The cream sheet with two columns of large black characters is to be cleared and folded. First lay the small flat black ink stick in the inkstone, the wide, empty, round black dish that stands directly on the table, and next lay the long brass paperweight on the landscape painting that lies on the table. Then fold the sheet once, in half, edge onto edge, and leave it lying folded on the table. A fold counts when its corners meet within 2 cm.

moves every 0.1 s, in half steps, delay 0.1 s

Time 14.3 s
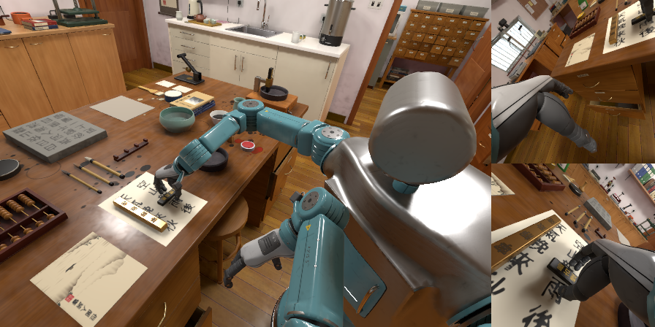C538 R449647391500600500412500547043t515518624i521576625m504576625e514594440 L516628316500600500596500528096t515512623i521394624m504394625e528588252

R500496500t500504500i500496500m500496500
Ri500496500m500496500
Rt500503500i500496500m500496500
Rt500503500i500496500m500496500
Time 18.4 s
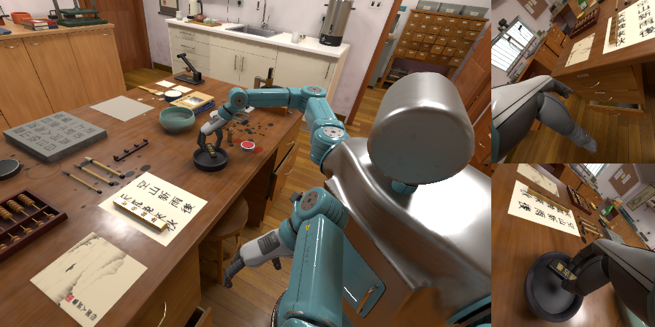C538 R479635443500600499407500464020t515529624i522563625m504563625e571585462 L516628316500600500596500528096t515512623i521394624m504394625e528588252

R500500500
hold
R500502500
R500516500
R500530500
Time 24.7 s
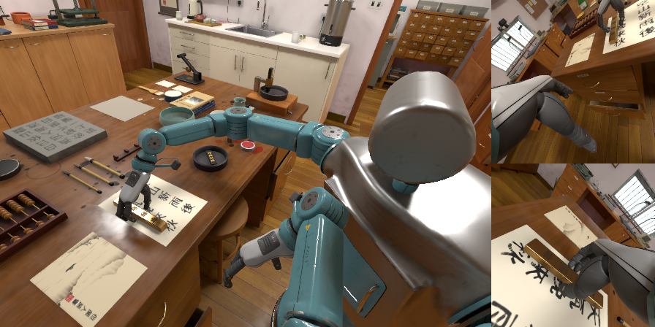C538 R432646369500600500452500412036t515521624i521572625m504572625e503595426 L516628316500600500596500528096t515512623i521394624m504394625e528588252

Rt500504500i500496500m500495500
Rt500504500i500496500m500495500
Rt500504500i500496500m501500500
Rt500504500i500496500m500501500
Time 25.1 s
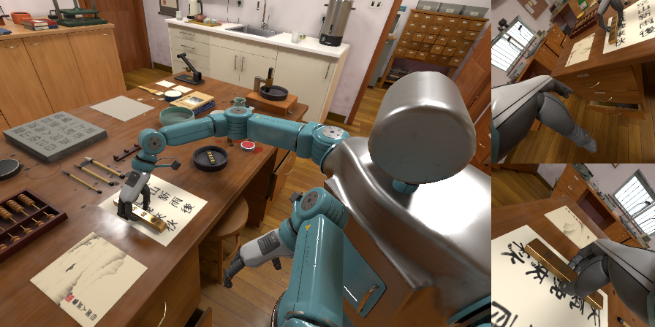C538 R432646369500600500452500412027t515525624i521568625m504567625e503595426 L516628316500600500596500528096t515512623i521394624m504394625e528588252

Rt500503499i500498499m500498499
Rt501513496i499492497m500494498
Rt502522493i499485495m500491497
Rt503524492i499484495m500491497
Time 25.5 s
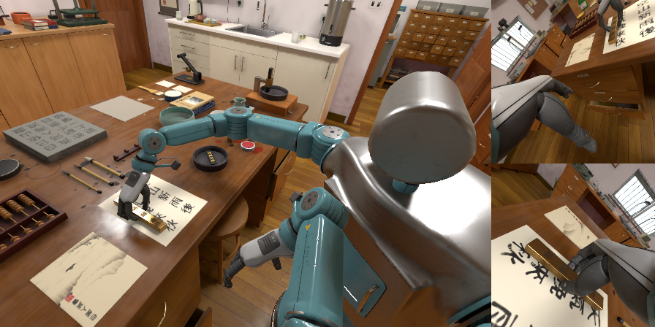C538 R432646369500600500452500412024t515527624i521566625m504567625e503595426 L516628316500600500596500528096t515512623i521394624m504394625e528588252

hold
Rm501491497
Rt502524492
hold
R500498500
R500486500
R500470496
R495452484
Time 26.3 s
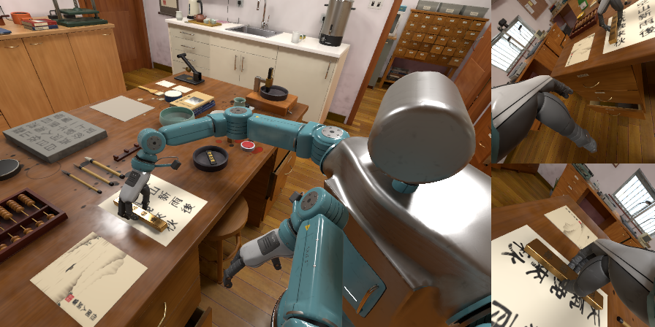C538 R432645369500600500452501412022t515528624i521565625m504566625e503595426 L516628316500600500596500528096t515512623i521394624m504394625e528588252

R492446468
R485452441
R481468420
R477482409
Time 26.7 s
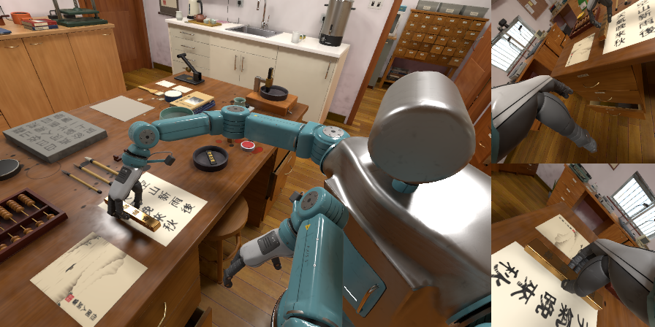C538 R430636360500600500452500412022t515528624i521565625m504566625e500592421 L516628316500600500596500528096t515512623i521394624m504394625e528588252

R476492407e467490417
R475496405e473490411
R477498409e478494408
R481504420e487500414
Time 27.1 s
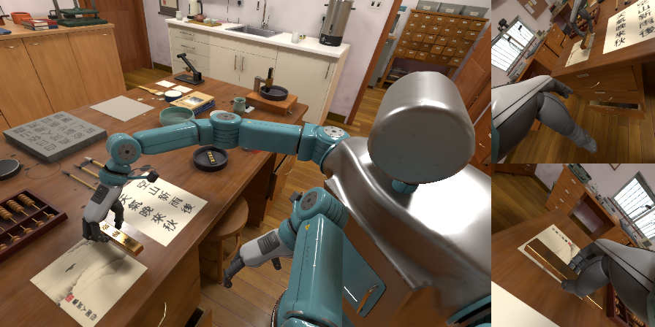C538 R425636340501600500452501412022t515528624i521565625m504566625e494590404 L516628316500600500596500528096t515512623i521394624m504394625e528588252

R484510437e493502427
R491516463e497506453
R494518483e500508477
R498510497e500506493
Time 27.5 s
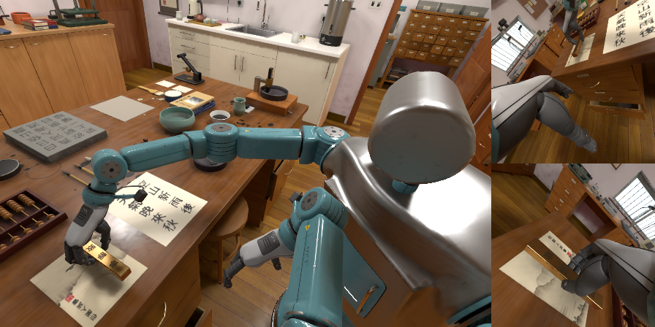C538 R422639329500600500452500412022t515528624i521565625m504566625e492591388 L516628316500600500596500528096t515512623i521394624m504394625e528588252

Re500502500
hold
R502496499
hold
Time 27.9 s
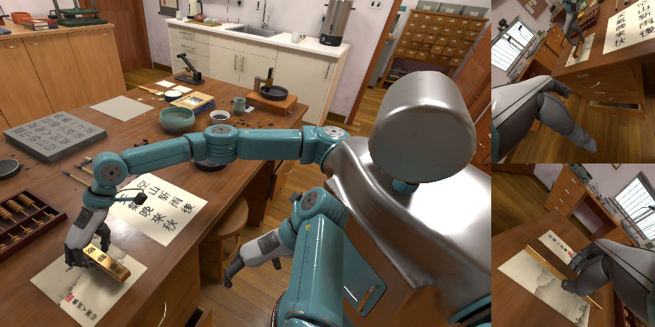C538 R422640329500600500452500412022t515528624i521565625m504566625e492592387 L516628316500600500596500528096t515512623i521394624m504394625e528588252

R500508500
R501518502
R501522502
R501518502
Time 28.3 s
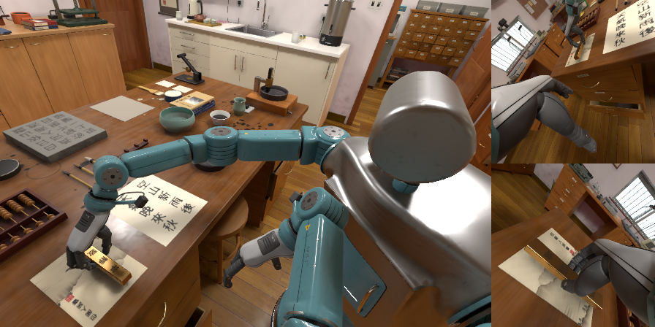C538 R422643329500600500452500412022t515528624i521565625m504566625e492593387 L516628316500600500596500528096t515512623i521394624m504394625e528588252

R501512502
R500508500
hold
hold
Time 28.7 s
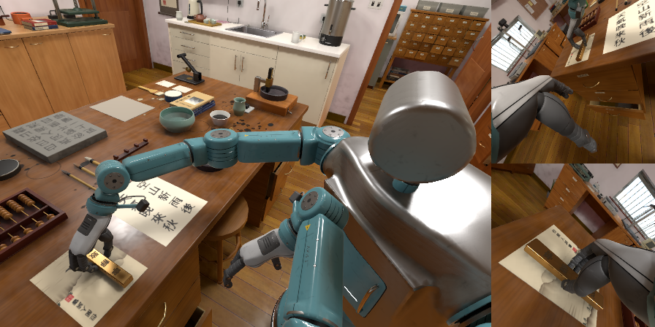C538 R422646329500600500452500412022t515528624i521565625m504566625e492595387 L516628316500600500596500528096t515512623i521394624m504394625e528588252

hold
R500502500t501512497i500492498m500495499
R500500500t500501500i500500501m500499500
Rt500499500i500501500m500501500
R501496502t500499500i500502500m500502500
R501486502t500499499i500502499m500502499
R501472502t500498500i500503500m500503500
R501458506500506500500t500492500i500509500m500508500
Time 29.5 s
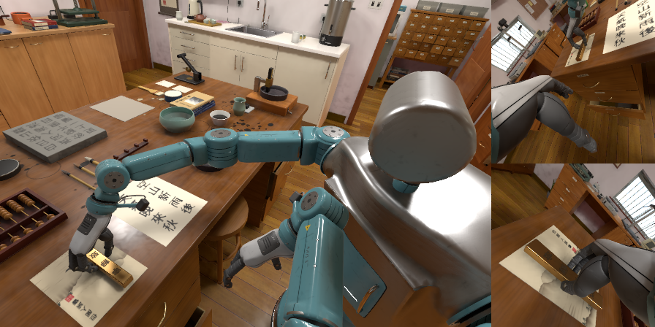C538 R422645329500600500452500412027t515526624i521568625m504568625e492595388 L516628316500600500596500528096t515512623i521394624m504394625e528588251

R503452512500516500500t500487500i500514500m500513500
R509454525500528500500t500483500i500517500m500517500e501466556
R513462537500534500500t500482500i500518500m500518500e504466568
R516476544499538498500t500481500i500518500m500518500e510474569
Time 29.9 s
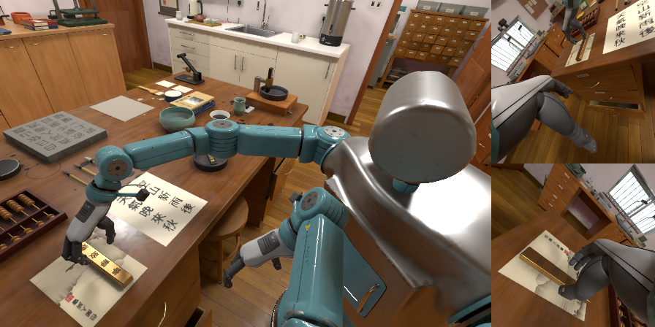C538 R423636332500600500442500418052t515514624i521581625m504581625e492589395 L516628316500600500596500528096t515512623i521394624m504394625e528588251

R516486544499538498500t501482500i500517500m500518500
R516492544500540500500t501485499i500512499m500514500
R516498544500540500500i500507499
R515500543499540498500
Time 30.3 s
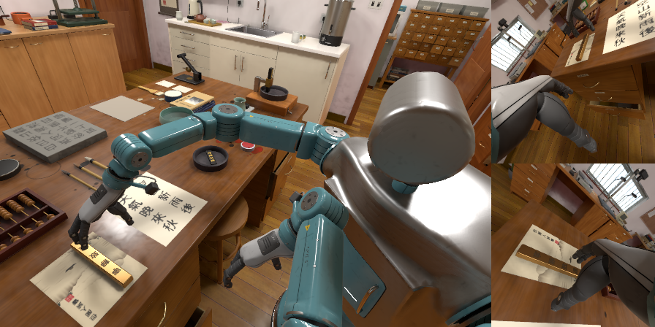C538 R426632341500600500422500437096t515491624i522604625m504603626e495585408 L516628316500600500596500528096t515512623i521394624m504394625e528588252

R514500541499540498500
R512498539500538500500
R512500539500538500500
R514502541500540500500e512488523
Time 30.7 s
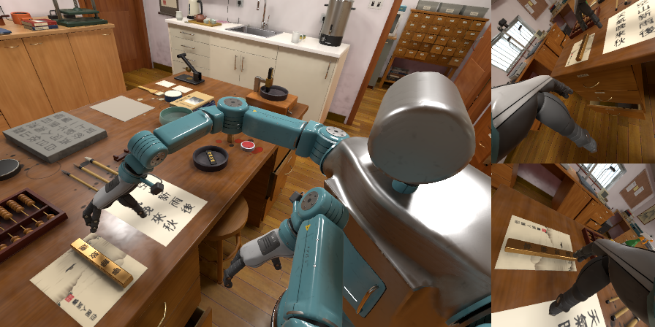C538 R429632350500600500408500462096t516488623i522606624m504606626e498583416 L516628316500600500596500528096t515512623i521394624m504394625e528588252

R514500541500540500500
R512498539500540500500
R514502541501540497500
R514502541501538497500
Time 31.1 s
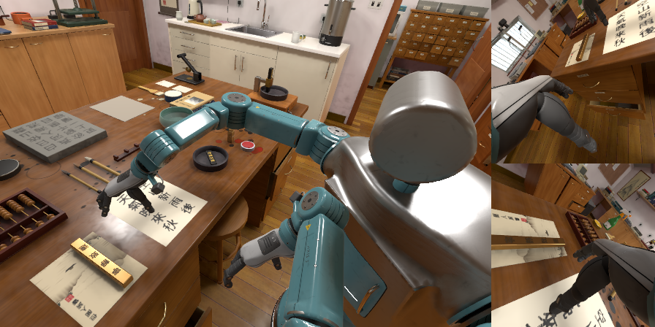C538 R432632358499600500400499490096t516488623i522606624m504606626e500582420 L516628316500600500596500528096t515512623i521394624m504394625e528588251

R515498543500538500500
R516498544500540500500
R517500546500538500500
R516502549500536500500
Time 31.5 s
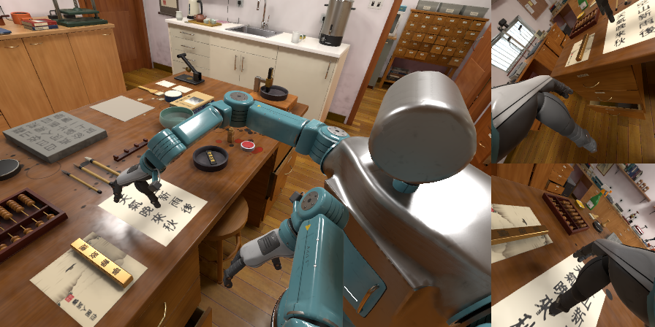C538 R435632368500600499402500519096t516488623i522606624m504606626e502581424 L516628316500600500596500528096t515512623i521394624m504394625e528588252

R516504549500534500500
R514506545502530499500e509496515
R512510539502524499500e507498512
R510516527e507502512
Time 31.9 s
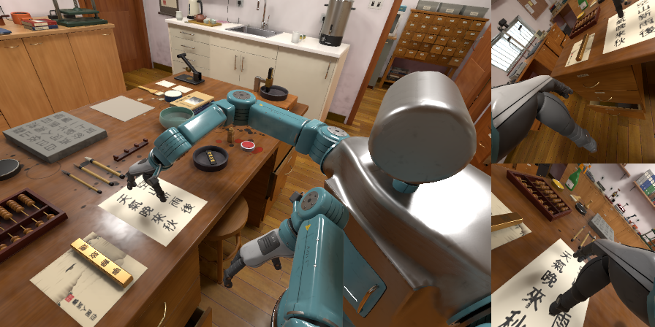C538 R438633378500600499410500543096t516488623i522606624m504606626e504582427 L516628316500600500596500528096t515512623i521394624m504394625e528588251

R506520517500504500500
R502516508
hold
hold
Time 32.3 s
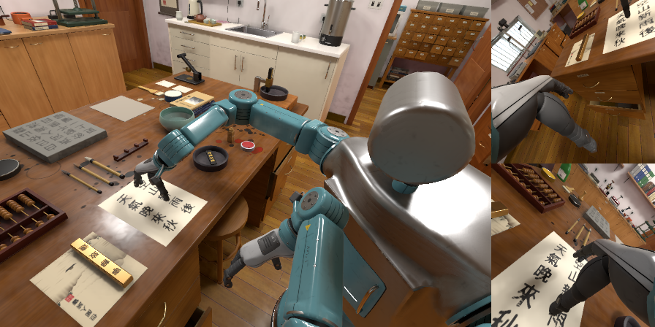C538 R439636382499600500412500548096t516488623i522606624m504606626e505582430 L516628316500600500596500528096t515512623i521394624m504394625e528588252

hold
R499514498
R499528498
R499538498
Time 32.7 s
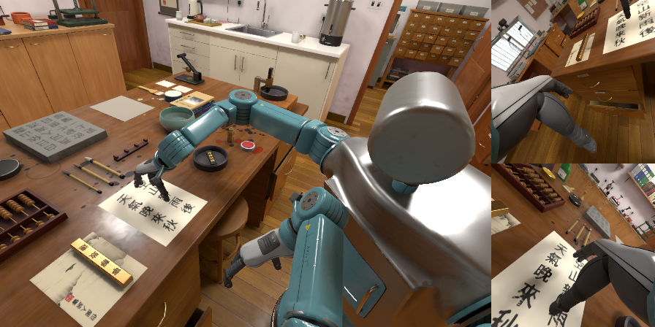C538 R439637382499600500412500548096t516488623i522606624m504606626e505583429 L516628316500600500596500528096t515512623i521394624m504394625e528588252

R502538499501500502500
R502534499
R500530500
R499522498
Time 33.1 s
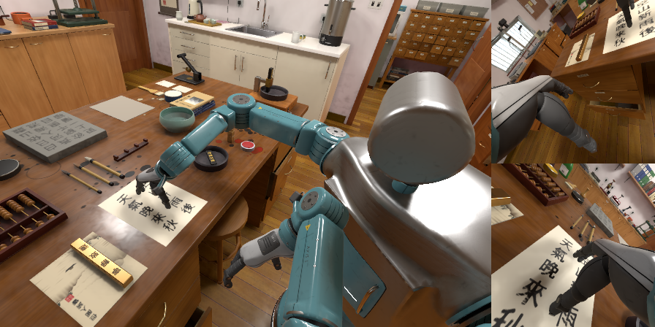C538 R439645382499600500412499548096t516488623i522606624m504606626e505586429 L516628316500600500596500528096t515512623i521394624m504394625e528588252

R500514500
R500506500
hold
hold
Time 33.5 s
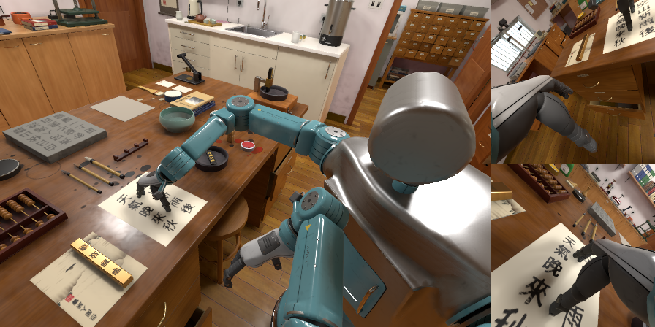C538 R439648381499600500412499548096t516488623i522606624m504606625e504587429 L516628316500600500596500528096t515512623i521394624m504394625e528588252

Rt499511502i500495501m500495500
Rt499516502i500489501m500489500
Rt500516501i500488501m500488500
Ri500492499m500488500
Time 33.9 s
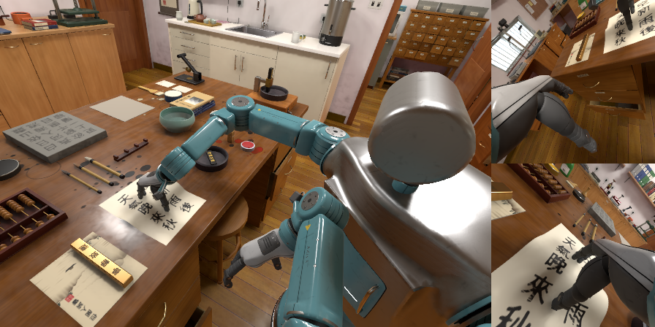C538 R439648381499600500412499548081t515500625i521595626m504597625e504587429 L516628316500600500596500528096t515512623i521394624m504394625e528588252

Rt500504500i500493499m500495500
Rt500503500i500497500m500495500
Rt500503500i499500500m500499500
Rt500508500i500499500m500498500
Rt500513500i500495500m500498500
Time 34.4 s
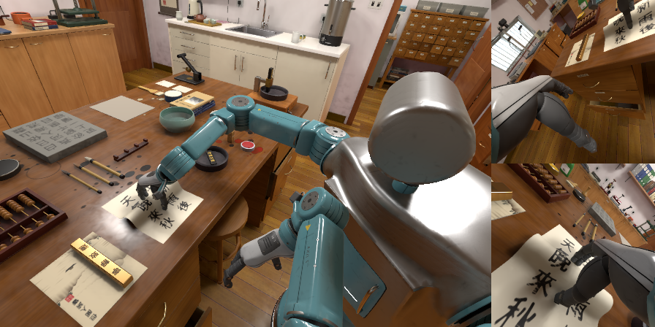C538 R439648381499600500412499548073t515503624i521590626m504592625e504587429 L516628316500600500596500528096t515512623i521394624m504394625e528588252

Rt501515500i500493500m500496500
Rt501514500i500493500m500495500
Rt501508500m500496500
Ri500497500m500496500
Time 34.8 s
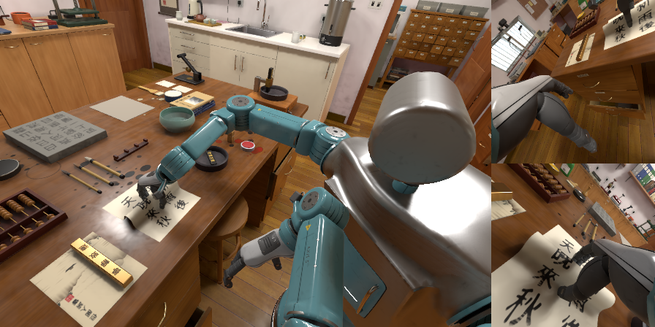C538 R440647381499600500412499548055t515516624i521583625m504588625e504587429 L516628316500600500596500528096t515512623i521394624m504394625e528588252

Rm500496500
Rt500502500
hold
Rt500505500i500497500m500497500
R498502501500500500500t500510499i500494500m500496500
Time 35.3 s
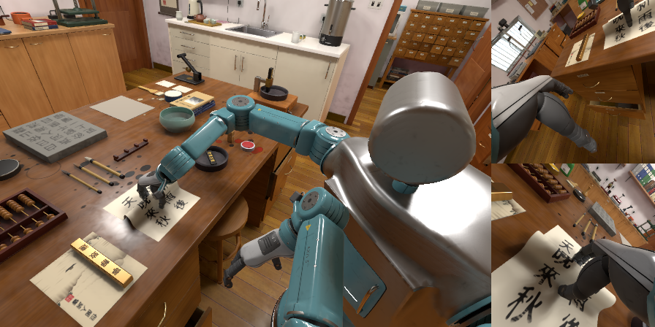C538 R439647381499600500412499548050t515517624i521580626m504583625e504587429 L516628316500600500596500528096t515512623i521394624m504394625e528588252

R498500501499500498500t500512498i500493499m500496499
R498496501t501511498i500493499m500495499
R500492500t501508499i500493499m500495500
R500492500t500506499m500495500
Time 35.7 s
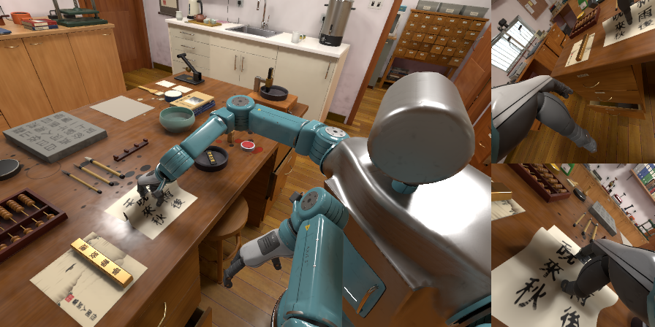C538 R439647382500600499412500548032t516528623i521573625m505578624e504587429 L516628316500600500596500528096t515512623i521394624m504394625e528588252

R500492500t500505499i500495499m500496500
R500490500t500505499i500496499m500496499
R500488500i500496500m500496500
R500488500t500503500i500497500
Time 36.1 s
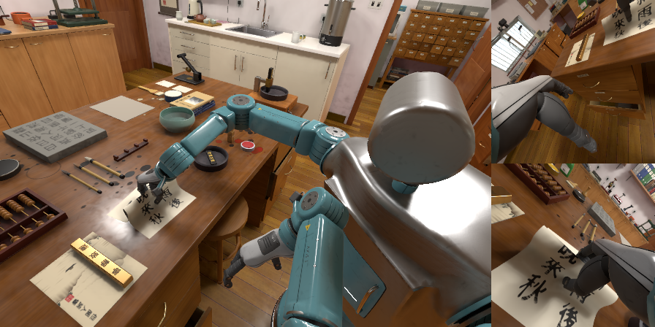C538 R439645382500600499412500548021t516534622i521567624m505573624e505587429 L516628316500600500596500528096t515512623i521394624m504394625e528588252

R500486500t500503500i500497500m500497500
R500480500t500503500i500497500m500497500
R500474500t500503500i500497500e498486497
R500470500t500503500i500497500m500497500e498482497
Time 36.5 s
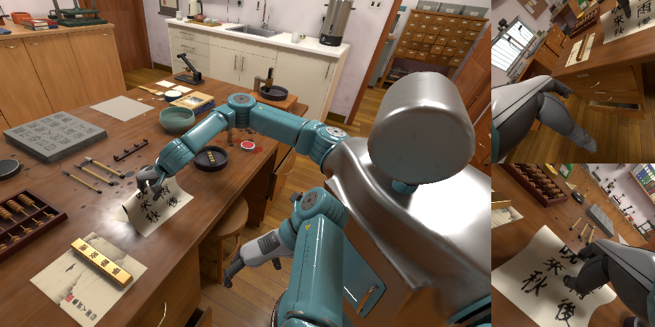C538 R439641381500600499412500548014t516537622i521564624m505569624e505586429 L516628316500600500596500528096t515512623i521394624m504394625e528588252

R500468500t500503500i500497500m500497500
R500464500t500503499i500497499
R500462500502500503500t500503499i500497499m500497500
R500464500506502510500t500503499
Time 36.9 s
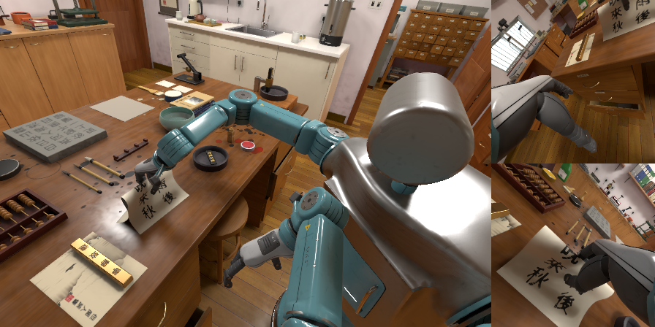C538 R439634381500600499412500548007t516541622i521560624m505566624e505582429 L516628316500600500596500528096t515512623i521394624m504394625e528588252

R500466500510500517500
R502468499515500524500i500499500m500499500
R500474500515500528500i500498500m500499500
R498478501517500532500t500501500
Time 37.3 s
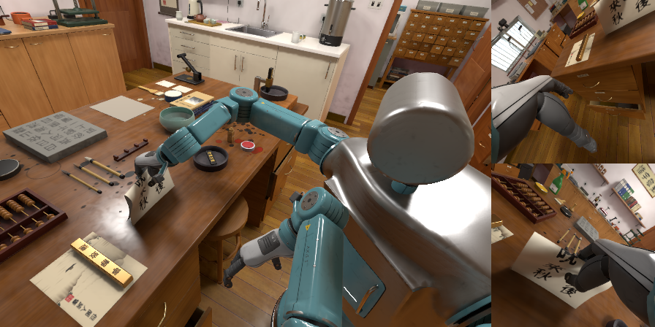C538 R439627382486599508413484547004t516543621i521559623m505564624e505580430 L516628316500600500596500528096t515512623i521394624m504394625e528588252

R495480503518500533500t500502500m500499500
R495482503518500533500m500498500e497500495
R493488504518500533500i500499500e496502493
R490492504518500533500t500502500i500498500e494504490
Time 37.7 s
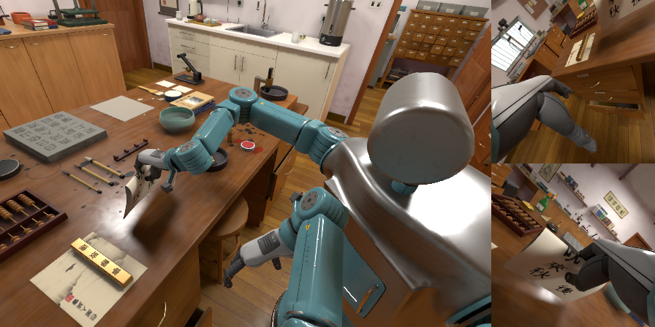C538 R437622383462591520421457544001t516544621i521558623m505562624e505581429 L516628316500600500596500528096t515512623i521394624m504394625e528588252

R490496504519500531500m500499500
R491498505518500529500t500503499i500497499
R491500505514500527500m500498500
R493500504510500520500
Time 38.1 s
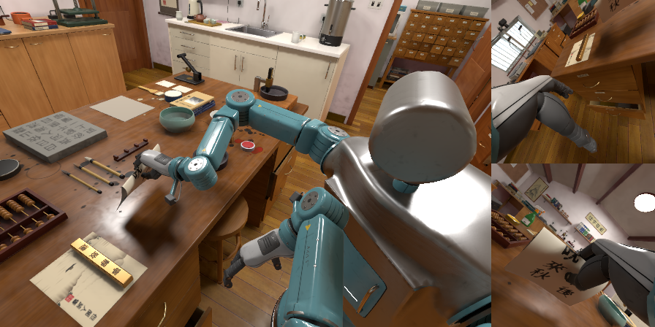C538 R434621384443577531433436537001t516544622i521557624m505561624e504582427 L516628316500600500596500528096t515512623i521394624m504394625e528588252

R494500501507500512500t500503499
Ri500497499
hold
hold
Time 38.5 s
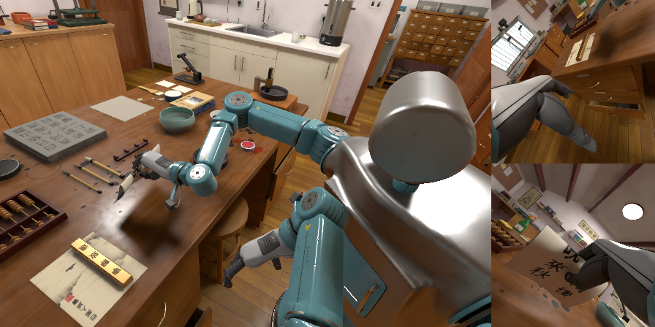C538 R433621385438571534438429534000t516544622i521557624m505560624e503584426 L516628316500600500596500528096t515512623i521394624m504394625e528588252

hold
R504510500t500504499
R510520496
R515532493i499496499
R520536487m500499499
R529540482e491514485
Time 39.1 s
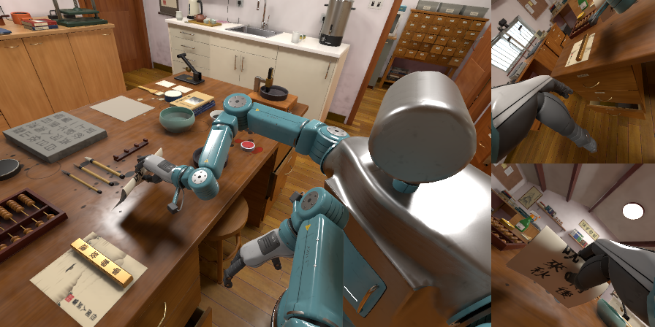C538 R435624384438571534438429534000t516544622i521558624m505560624e503586425 L516628316500600500596500528096t515512623i521394624m504394625e528588252

R535542481499500498500e490512483
R539542479498500497500
R539540479498500497500
R535538481498500497500
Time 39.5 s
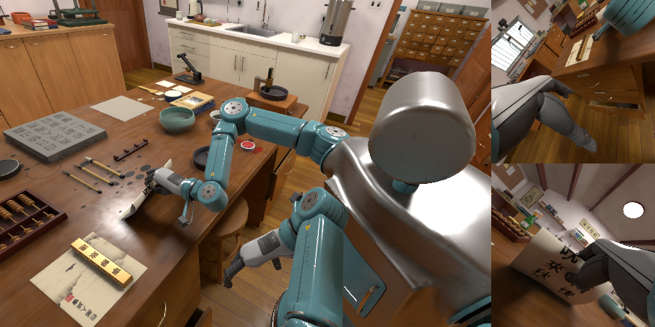C538 R442633380438572533437430534000t516544622i520558624m505560624e501589422 L516628316500600500596500528096t515512623i521394624m504394625e528588252

R532536483497500495500
R527530486
R521524489e491502482
R514520492499500498500e488484472
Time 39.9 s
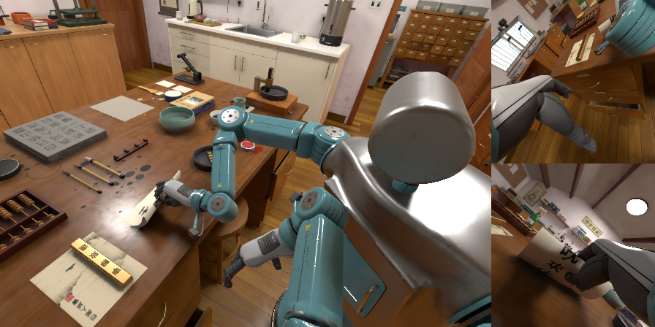C538 R449641376440574532435432535000t516544622i520558624m505560624e499594419 L516628316500600500596500528096t515512623i521394624m504394625e528588252

R509512495e489476474
R505506497e493484485
hold
hold
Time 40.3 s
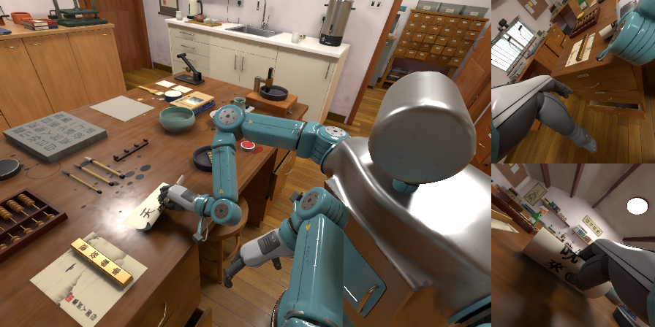C538 R451643375441574531435433536000t516544622i520558624m505560624e497590415 L516628316500600500596500528096t515512623i521394624m504394625e528588252

hold
hold
R502498499500500496500t500503499i500496499
R503496498498500492500t499490503i501508503m499510503
R507494496493500488500t499464505i501528504m499528504
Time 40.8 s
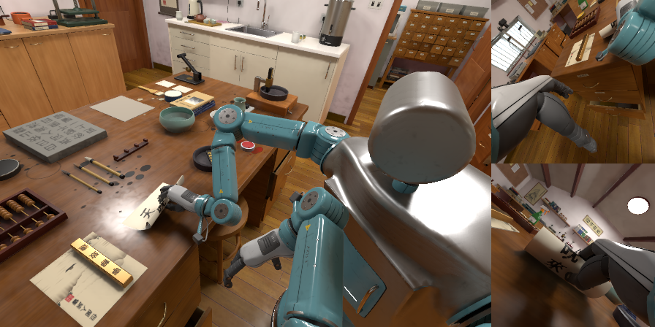C538 R451644375442575531434434536000t516544622i520557624m505560624e497590415 L516628316500600500596500528096t515512623i521394624m504394625e528588252

R509492495491500485500t500451502i500545500m499541502
R511492495491502482500t500455498m500532500
R513494494491500482500t500469495i500522496m500522497
R516502492491500482500t500473494
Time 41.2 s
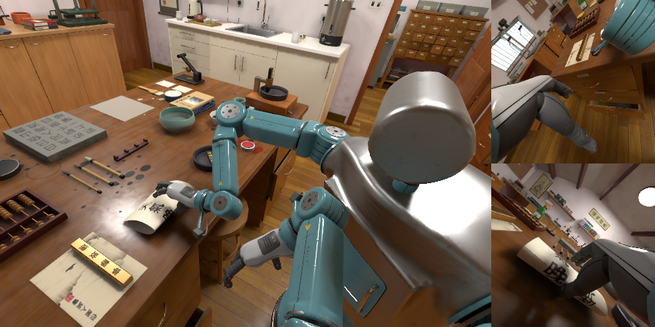C538 R454641374451583526428444540081t516504627i521600626m504600627e499587418 L516628316500600500596500528096t515512623i521394624m504394625e528588252

R516504492491500482500t500477493
R516504492492500484500t500480493i500501500
R516500492492498484500t500485494
R515494491491500482500t499493496
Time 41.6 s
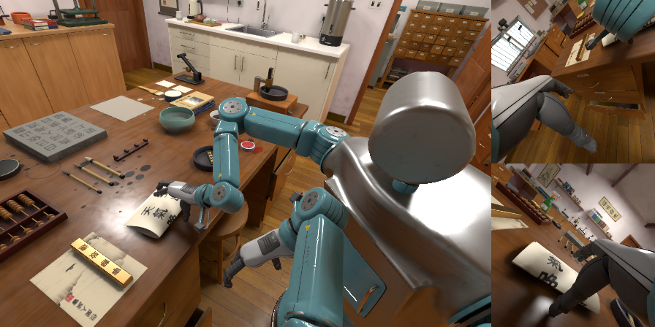C538 R457641372460589521422455543096t516483621i521606624m504607625e499587420 L516628316500600500596500528096t515512623i521394624m504394625e528588252

R515488491489500479500t499505502
R512484493487500475500t500511504e509480515
R508482498486498473500t500511505e514476522
R503480498485492472500
